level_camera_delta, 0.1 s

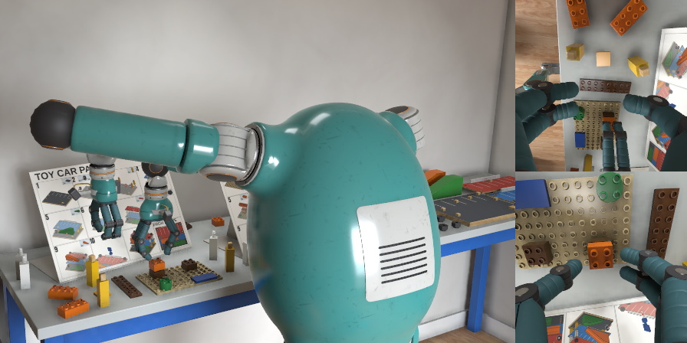R -246 638 1620, 0 100 -2, -83 -1 -56, 41, tips 0 -30 145, 12 29 146, -12 29 147. L -356 556 1510, -1 100 1, -57 -1 82, 43, tips 0 31 130, 12 -29 131, -12 -30 131. Base. Camera 714, 1 25 97, 100 -3 0

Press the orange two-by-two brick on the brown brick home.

R500500500500500500499t500502500i500498500m500498500 L500500500500500500499t500501500i500499501m500500500
